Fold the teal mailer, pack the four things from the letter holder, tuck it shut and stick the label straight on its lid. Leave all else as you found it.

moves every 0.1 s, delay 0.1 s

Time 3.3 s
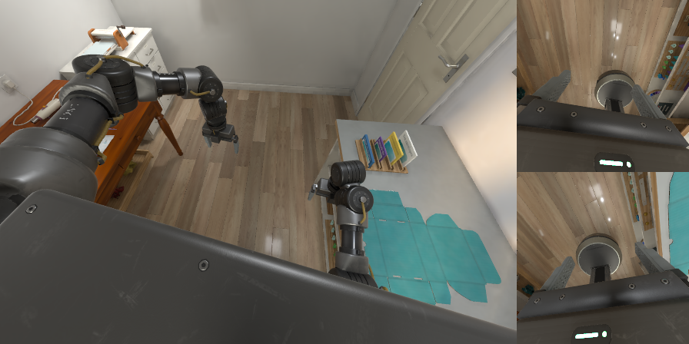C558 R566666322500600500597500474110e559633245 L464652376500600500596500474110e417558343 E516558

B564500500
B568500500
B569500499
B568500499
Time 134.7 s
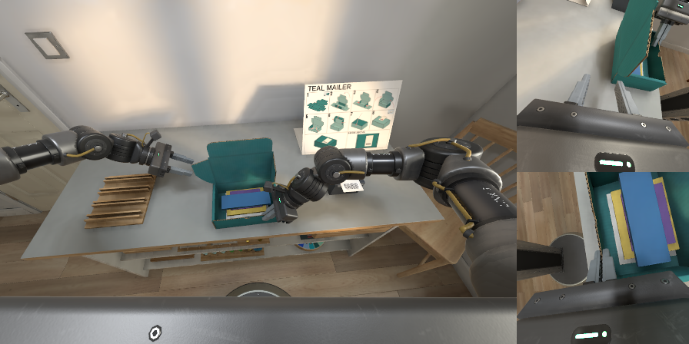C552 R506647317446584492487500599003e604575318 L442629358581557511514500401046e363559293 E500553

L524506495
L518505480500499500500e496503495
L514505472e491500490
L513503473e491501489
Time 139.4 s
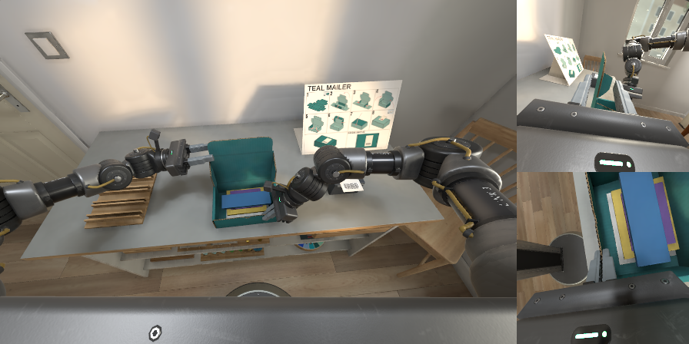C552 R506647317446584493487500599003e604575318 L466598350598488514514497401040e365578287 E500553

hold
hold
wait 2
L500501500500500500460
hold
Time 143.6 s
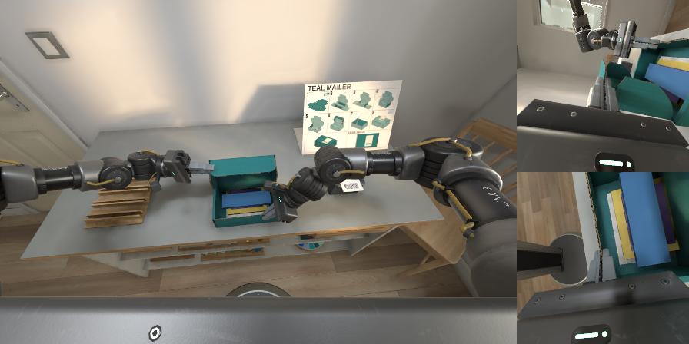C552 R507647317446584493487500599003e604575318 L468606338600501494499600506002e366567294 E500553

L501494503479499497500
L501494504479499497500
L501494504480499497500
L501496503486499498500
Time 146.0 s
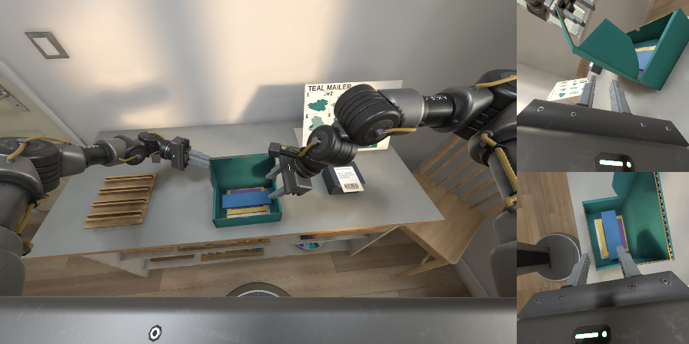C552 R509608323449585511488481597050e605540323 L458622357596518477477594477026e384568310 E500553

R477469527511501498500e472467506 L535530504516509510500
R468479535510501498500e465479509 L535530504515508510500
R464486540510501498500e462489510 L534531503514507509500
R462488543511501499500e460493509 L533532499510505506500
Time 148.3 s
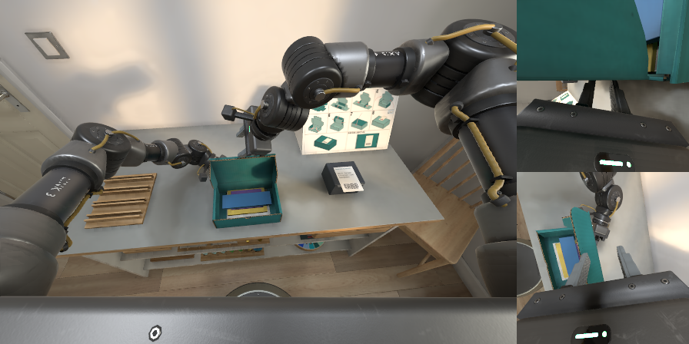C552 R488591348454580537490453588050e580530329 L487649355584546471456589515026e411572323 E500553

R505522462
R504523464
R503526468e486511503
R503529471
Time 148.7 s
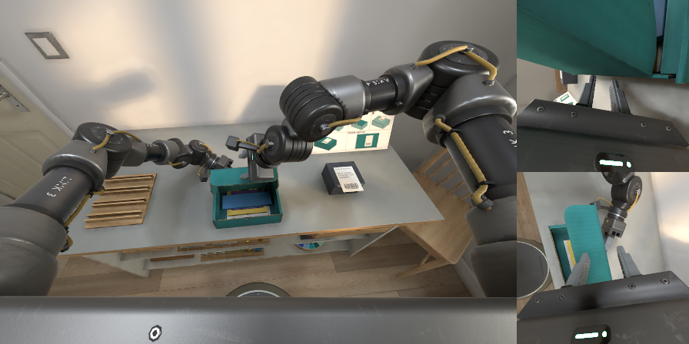C552 R489602336453580538491453588050e578536330 L488649355583546470456589516026e412571323 E500553

R502532474
R502533478
R501533485
R501532491
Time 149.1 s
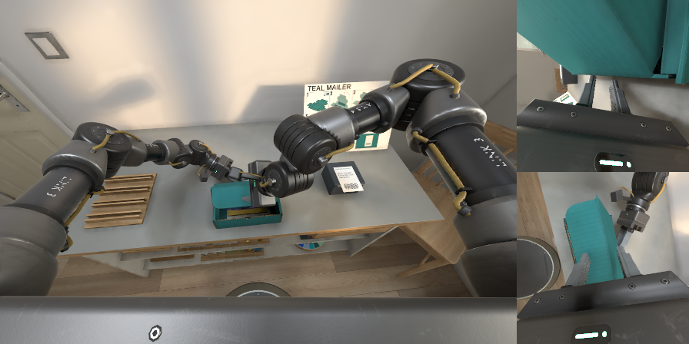C552 R491613325453580538491453588050e573543331 L488649354583546470456589516026e412571323 E500553

R500530498
R500526503
R500521507
R499517508
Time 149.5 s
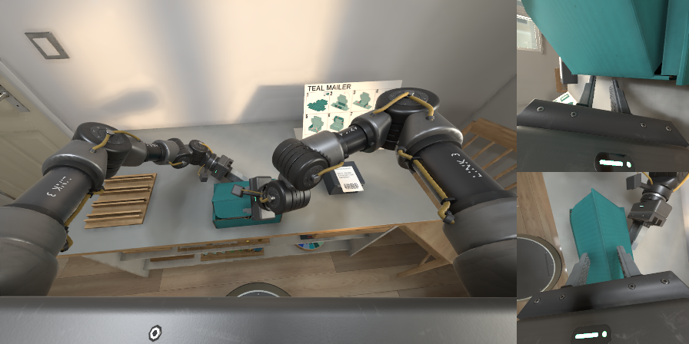C552 R491626322453580537491454588050e574556330 L488649355583546470456589516026e412571323 E500553

R500517506
R500517503
R501514499e501511497
R501510498e498505498
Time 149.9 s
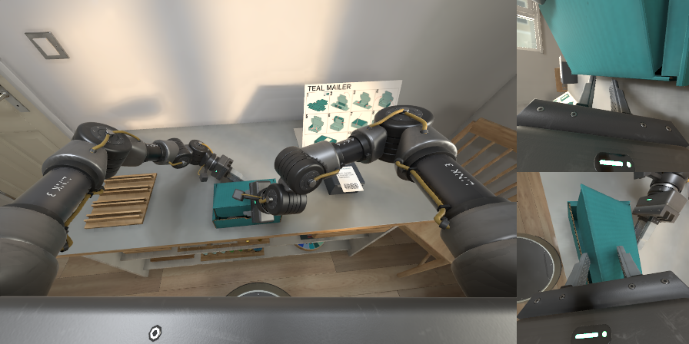C552 R491633322453580537491454588050e577564328 L488649355583546470456589516026e412571323 E500553

R500505499e498503499
Re499502499
hold
hold
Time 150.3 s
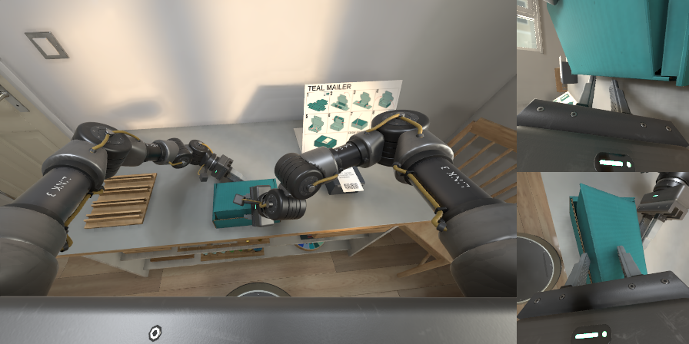C552 R491636321453580538491453588051e577565328 L488649355583546470456589516026e412571323 E500553

hold
R500500500492500499509
R500500498484500498500
R501502497479500498500
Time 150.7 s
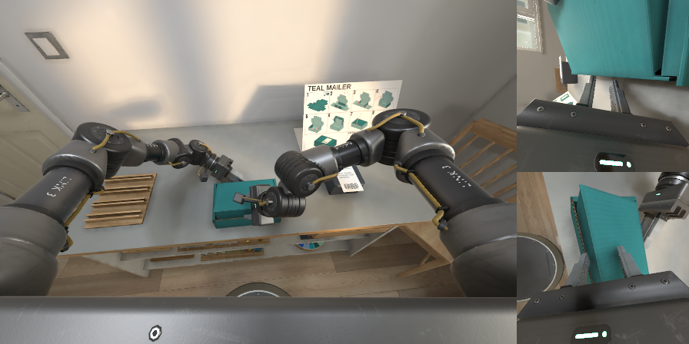C552 R491636321454582532491459591052e577565328 L488649355583546470456589516026e412571323 E500553

R501504496479500498500
R501507497479499498500
R500508497479499498500
R500509499478500498500
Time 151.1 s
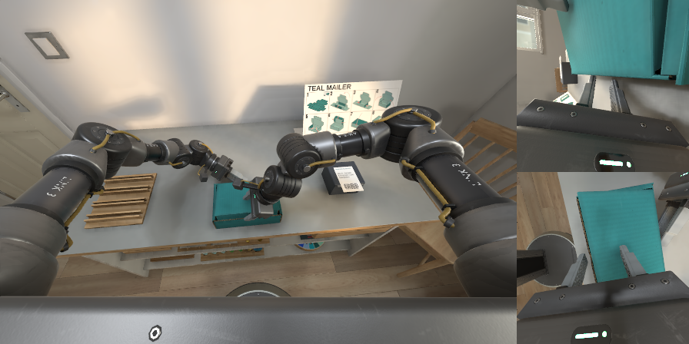C552 R491638320456590508489486598060e580563328 L488649354583546470456589516026e412571323 E500553

R500509500480500498500
R500509500486500498500
R500507500
hold
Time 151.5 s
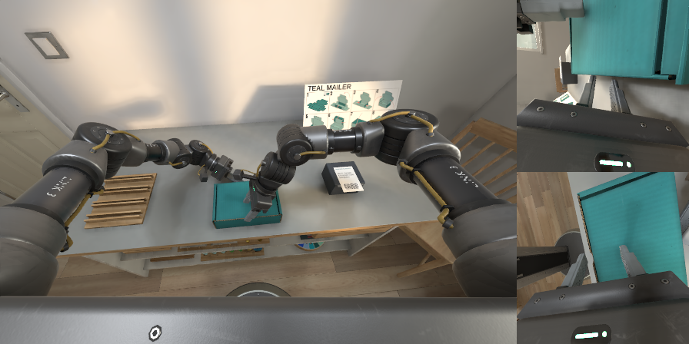C552 R491641320459590487489510599059e580565328 L488649354583546470456589516026e412571323 E500553

hold
R500486500499500500462 L492484505500500500474
R501469500 L485468508
R503458502501500502500 L482464507498496502500e475469500
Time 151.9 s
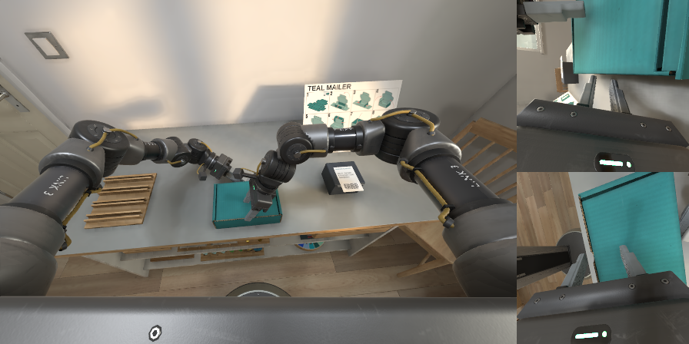C552 R491637320458590486489510599059e580564328 L486646355583546470456589516017e411570323 E500553

R509464503503500504500 L486472500495492504500e471475495
R520477508506499508500 L489480496492488506500
R529490514509498513500e557505484 L491485495491485508500
R536498517510498516500e567515475 L493488493491484508500
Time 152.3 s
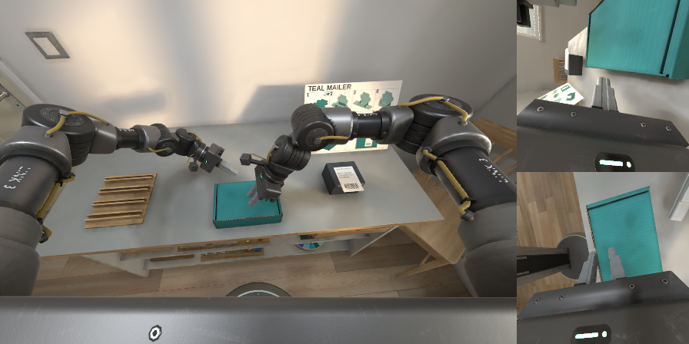C552 R495625322454588490488505599022e588556328 L481636356584549475451587506000e400559322 E500553

R539500517511498517500e568518468 L493487493491484508500
R538499516511498516500 L492488492490484508500
R537499516512499517500 L490488492490484508500
R536498516512499517500 L490488492490484508500
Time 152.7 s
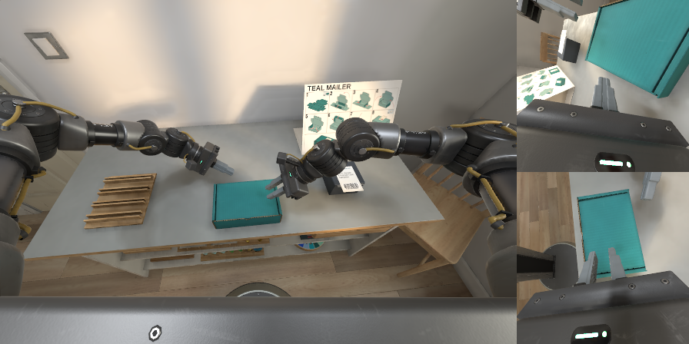C552 R509625328436577500486489598022e613562316 L478631353582556487443580483000e390552318 E500553

R538499515512499516500 L491489492490484508500
R539499514513499513500 L492490493491484508500
R539499511514500510500 L494492493491484508500
R539500508516501507500 L496495494491484508500
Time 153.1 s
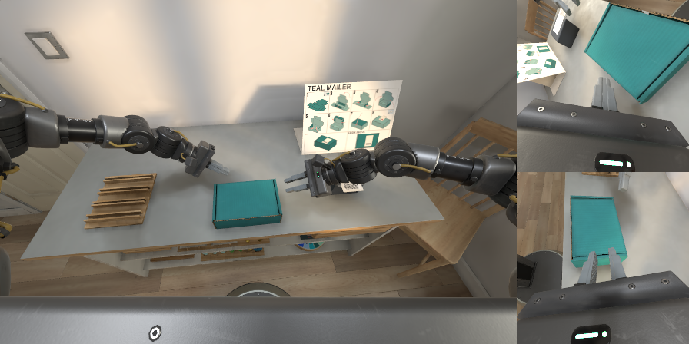C552 R526624335420559511489467594022e633569299 L474627350577564499441569457000e383546313 E500553

R540500505517502505500 L497497494490484508500
R540500502519502502500 L498498494490484508500
R540500500519503500500 L499498494490484508500
R541501499519504499500 L499497494491484508500e506486503
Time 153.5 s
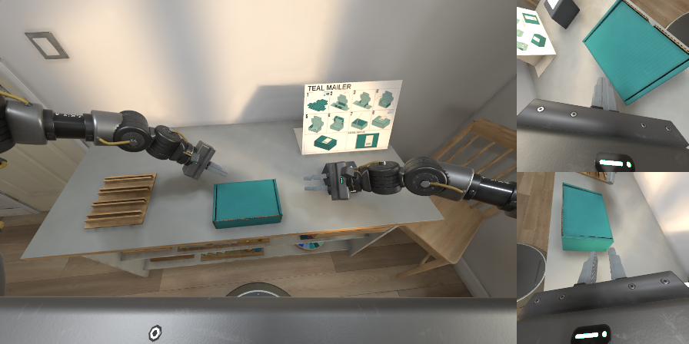C552 R542624337418550526493445583022e645569283 L473625348569572506447555436000e381542312 E500553

R541501499519505499500 L498498493491484508500
R541500499520504499500e517490465 L498498493491484508500
R541499500520504499500 L498498493490484508500
R541499500520504499500 L498497494490484508500
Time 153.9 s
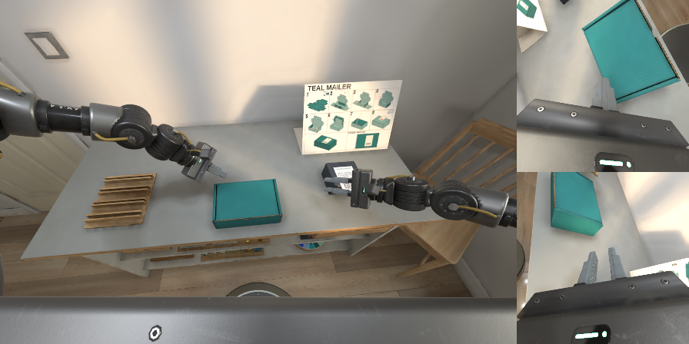C552 R558624336420542543496425566022e653567268 L472624345559580510458541419000e383537313 E500553

R541500499519504499500 L498498493490484508500
R541500499519504499500 L498498493491484508500
R541499499520504500500 L498498493491484508500
R542499498520504500500 L497498493490484508500
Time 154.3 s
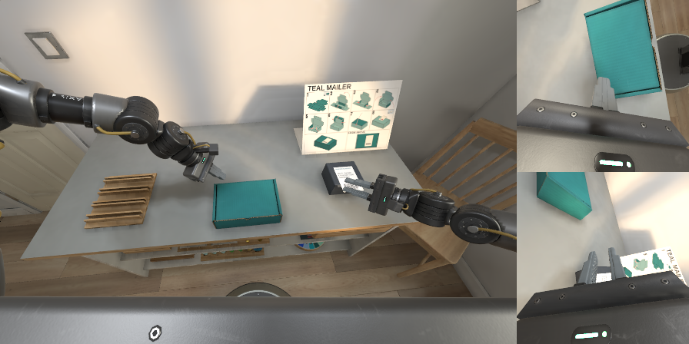C552 R574624336423530557498410544022e657564257 L472624342547587511474526407000e387532315 E500553

R541499498519504499500 L498497493490484508500
R540500499519504499500 L498497492490484509500
R538503499518504500500 L498498492490484509500e522485508
R530517499514503500500 L498498492490484508500e522486507
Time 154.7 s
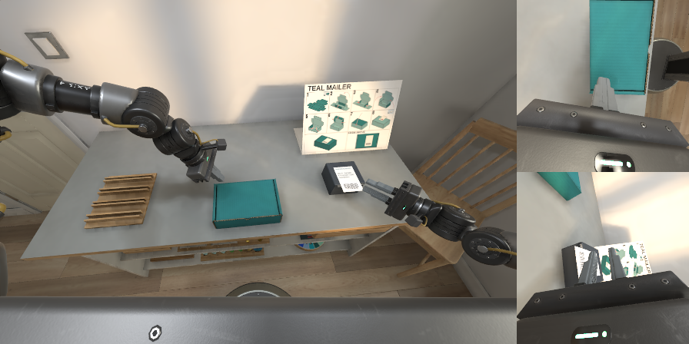C552 R591624336427514567499402519022e658564251 L471622339535593508494511401000e394527318 E500553

R520533499509502500500 L498498492491485508500
R509541500 L498498495494490505500
R503540500
R499525500
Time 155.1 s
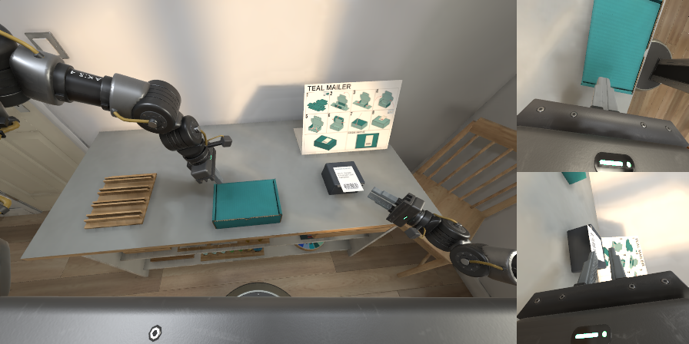C552 R598636335428506569499400508022e655574253 L470622337526597503511500401000e400523320 E500553

R498511500
hold
hold
hold
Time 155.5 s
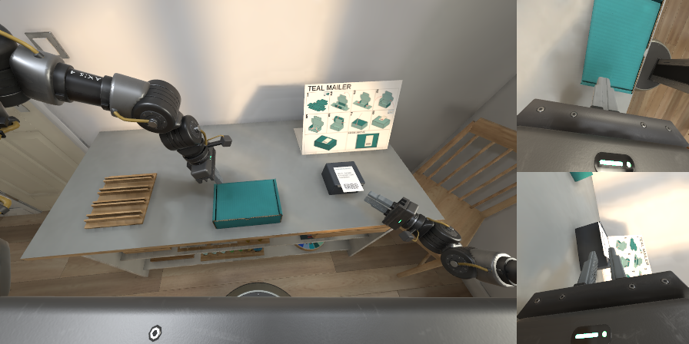C552 R598641336428506569499400508022e653580255 L470622337526596503511500401000e401523320 E500553

R490500511
R481500521500501499500
R479499522e494505516
R485500515
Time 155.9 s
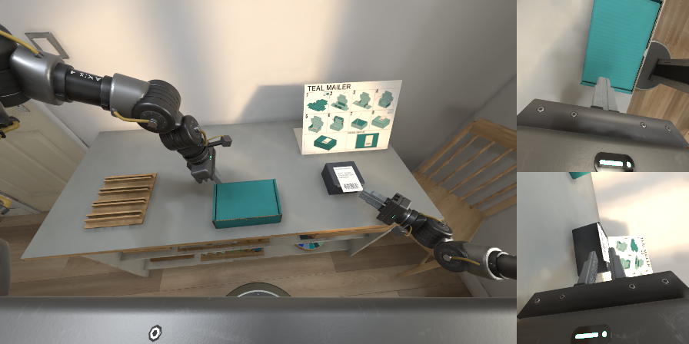C552 R595641340429506570499400508022e651581257 L470622337526596503511500401000e400523321 E500553

R493500507
hold
hold
hold
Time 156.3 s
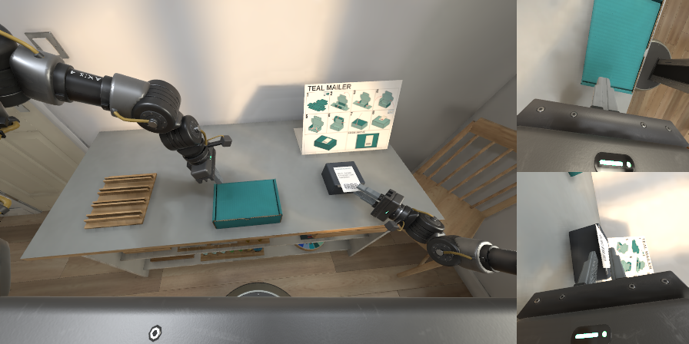C552 R591641343429507570499400509022e650582260 L470622337526596503510500401000e400523320 E500553

hold
R499500500500500500478
hold
hold
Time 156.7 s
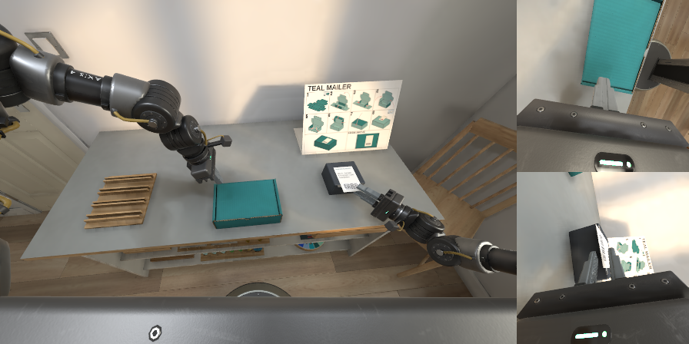C552 R591641343429507570499400509013e650582260 L470622337526596503510500401000e400523320 E500553

hold
hold
hold
R500497499
R500488498
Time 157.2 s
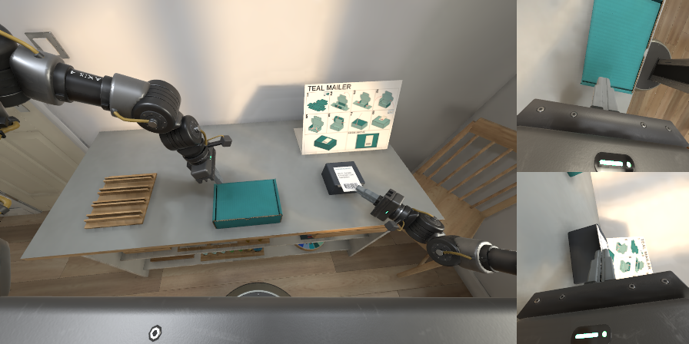C552 R591640343429506570499400508000e650582260 L470622337526596503510500401000e400523320 E500553

R499476497
R496465494
R488463493
R477469492
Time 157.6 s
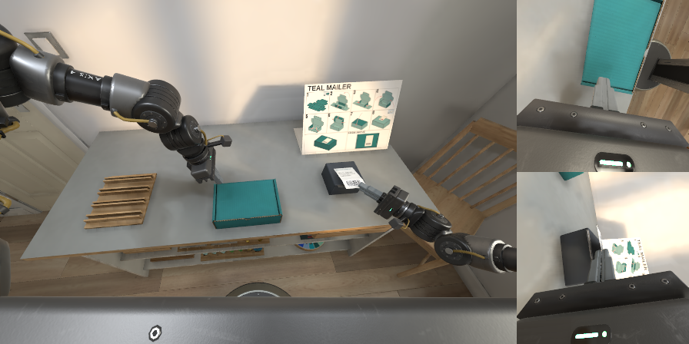C552 R590633342429507570499400509000e654576258 L470622337526596503510500401000e400523320 E500553

R465480491
R454490489
R447497488
R444500487e490519515
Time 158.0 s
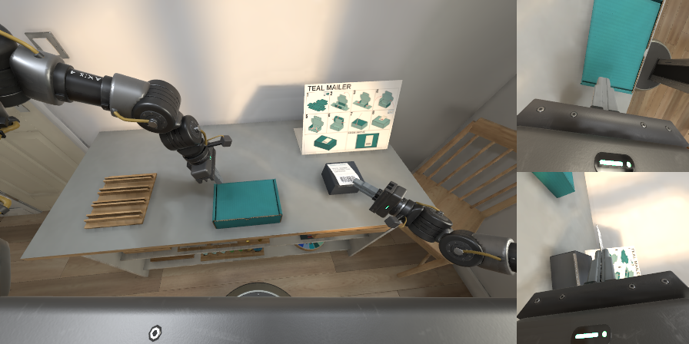C552 R578624339429507570498400509000e655572256 L470622337526596503510500401000e400523320 E500553

R445500487
R445499487
R446500487500499500500
R445500487
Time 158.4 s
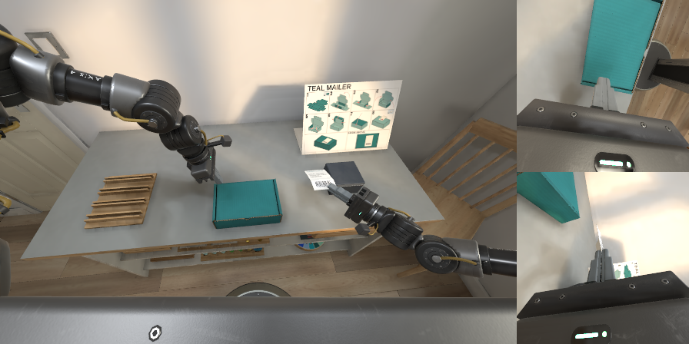C552 R556623333429507570499400508000e650581262 L470622337526596503510500401000e400523320 E500553

R445500487
R444500487e469537518
R445500487e466537518
R444500487
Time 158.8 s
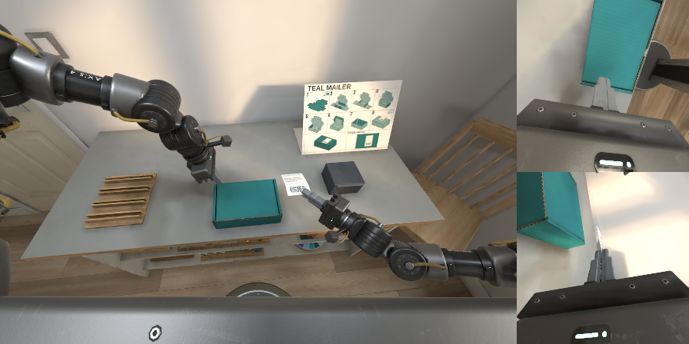C552 R534624328429507570499400508000e640595268 L470622337526596503510500401000e400523320 E500553

R445501488
R445502490
R445504492e451535510
R445507495
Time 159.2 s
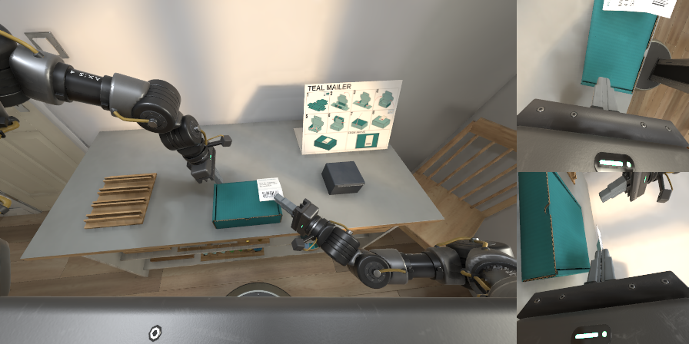C552 R512624323428507569499400508000e623611273 L470622337526596503510500401000e400523320 E500553

R456506497
R476504499
hold
hold
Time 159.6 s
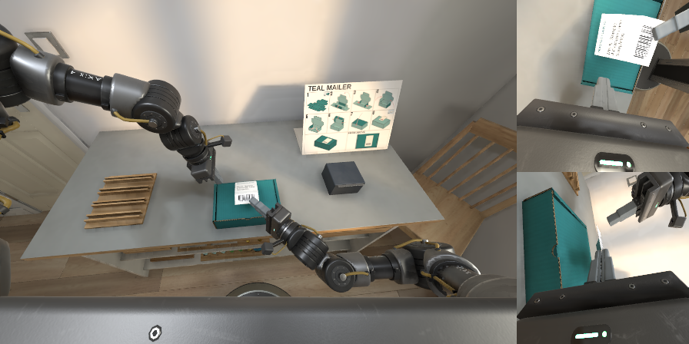C552 R495626322428507569499400508000e607621275 L470622337526596503510500401000e401523320 E500553

hold
hold
hold
hold
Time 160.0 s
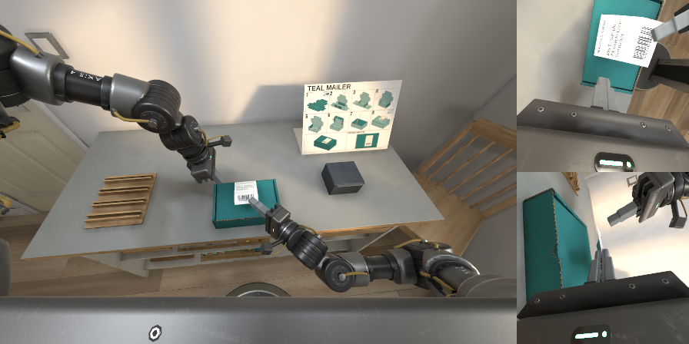C552 R495626322428507569499400508000e607621275 L470622337526596503511500401000e400523320 E500553

hold
R500500500
hold
hold
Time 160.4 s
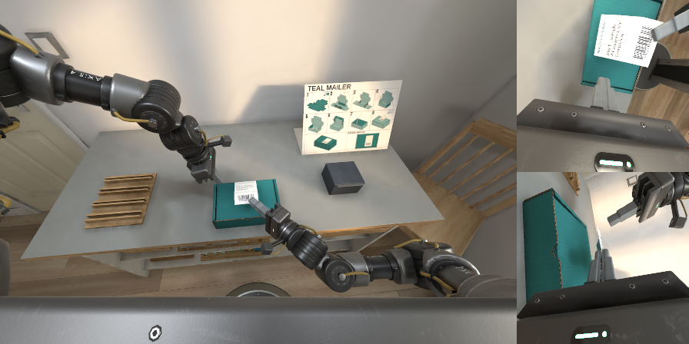C552 R495626322428507569499400508000e607621275 L470622337526596503510500401000e400523320 E500553

R499514503 L514509503
R499526506 L528517507
R500528504 L537523510
R502519499 L537523510
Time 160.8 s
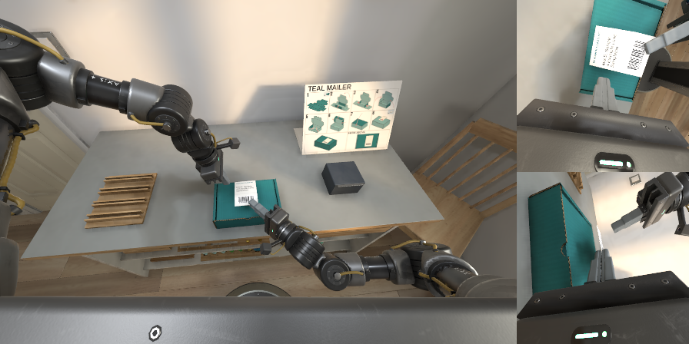C552 R495632324428507570498400508000e607621275 L477626339526596503510500401000e406526323 E500553

R501514496 L532523508
R500512496 L526522506e532518509
R500508497 L517522504
L509522502
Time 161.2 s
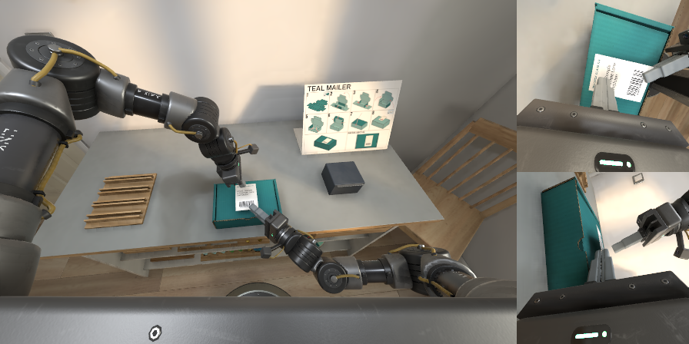C552 R495639322428507569499400508000e606623273 L489636342526597503510500401000e419534328 E500553

L503518501
L501513500
L500507500
L500505499500500501500
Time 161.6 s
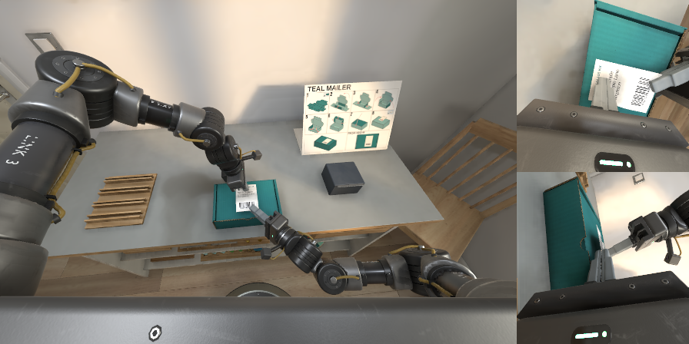C552 R495639322428507570498400508000e606623272 L490642342526596503510500401000e422539329 E500553

hold
hold
R499500500500499500510 L500504500500500500529
R499500500500499500509
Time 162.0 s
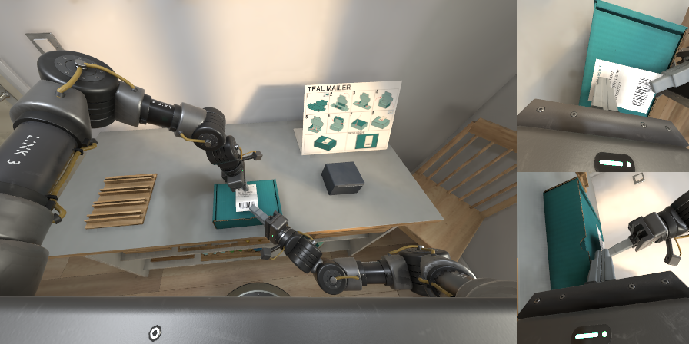C552 R495639322429507570499400508000e606623272 L490642342525597503511501401000e423539329 E500553

hold
hold
R501502501499500500500
R501502501
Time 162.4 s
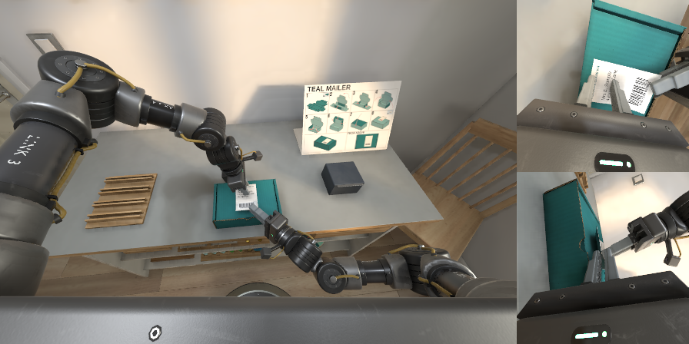C552 R495639323428507569499400508008e606623273 L490642342525597503510501401029e423540330 E500553

R502502500
R507502494500500500500e506500498
R514502488
R518502484
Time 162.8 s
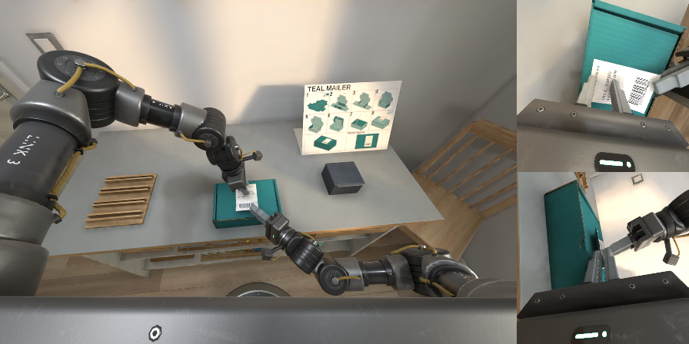C552 R496638321428506569499400508008e607622273 L491641342525597503510501401029e423539330 E500553

R521502483 L499502502
R528498485 L499493500
R535490487 L500484495
R541485487 L503483476e498485499
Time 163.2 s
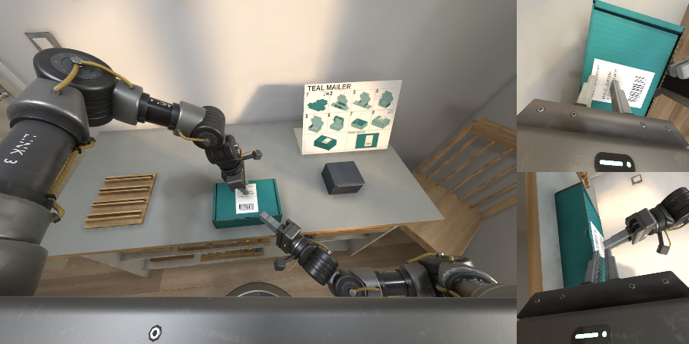C552 R505637314428507569499400509008e614620267 L490640341525597503511501401029e422538329 E500553

R544482486e541472488 L505491460e501491499
R546482487e541469488 L504504462e503502501
R542483489 L502513477e504511501
R527489494 L501516492e504512501
